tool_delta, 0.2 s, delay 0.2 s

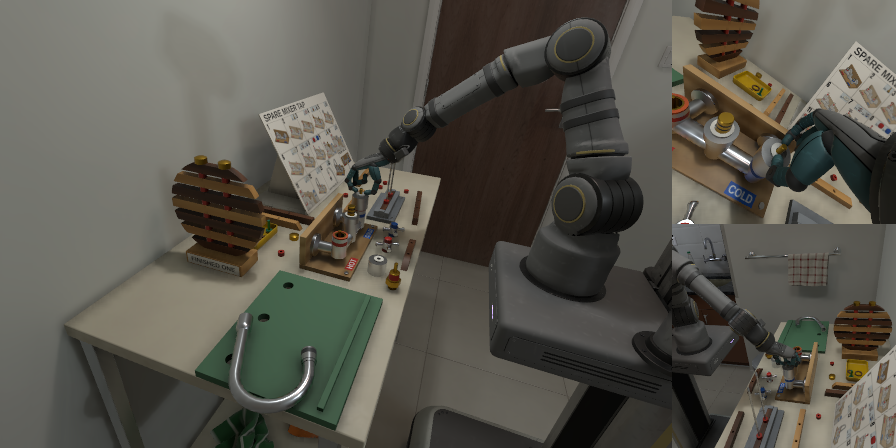R 85 378 833, -8 98 -19, -91 0 41, 9, tips 15 24 91, 15 52 91, 6 38 52. Base. Camera 493, 3 49 87, 100 -6 0

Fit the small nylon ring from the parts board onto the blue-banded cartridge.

R499500504500500500491t501506498i501495498m500500500 B500500500
